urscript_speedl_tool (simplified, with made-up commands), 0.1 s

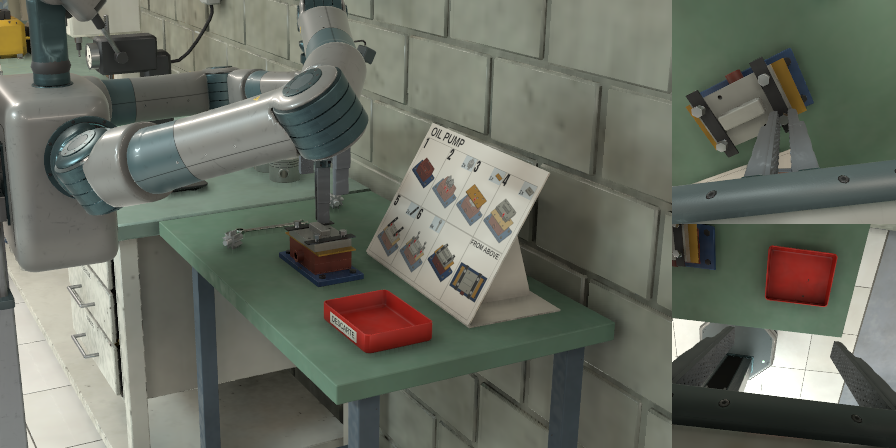R -23 476 1697, 0 100 0, 42 0 -91, 128. L -29 663 2070, 0 100 0, -17 0 99, 12. Camera 756, 0 31 95, 100 0 0

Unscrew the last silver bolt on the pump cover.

right: speedl(in_tool([0.000, 0.000, 0.000, 0.00, 0.00, 0.00]), a=5)
right: rq_move(0)
left: speedl(in_tool([0.000, 0.000, 0.000, 0.00, 0.00, -2.07]), a=5)
left: rq_move(255)
